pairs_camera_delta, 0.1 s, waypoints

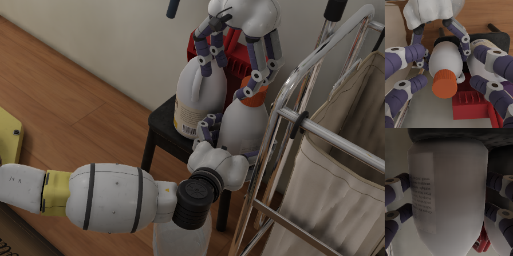R 134 26 1306, 40 -43 81, -89 -37 25, 115, tips 29 -72 235, 29 69 234, -29 72 234, -29 -76 234. L 93 -125 1081, -10 70 71, -74 -53 42, 79, tips 29 53 234, 29 -52 234, -29 -52 234, -29 52 234. Camera 1308, 10 -70 -71

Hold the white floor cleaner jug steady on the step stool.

R: position x=+0 y=-6 z=-11 grip=-14 thumb thumb_x=+0 thumb_y=+21 thumb_z=-2 index index_x=+0 index_y=-32 index_z=-4 middle middle_x=+0 middle_y=-32 middle_z=-3 ring ring_x=+0 ring_y=+34 ring_z=-2 | L: position x=+0 y=+0 z=-1 grip=-1 thumb thumb_x=+0 thumb_y=+0 thumb_z=+0 index index_x=+0 index_y=+0 index_z=+0 middle middle_x=+0 middle_y=+0 middle_z=+0 ring ring_x=+0 ring_y=+0 ring_z=+0
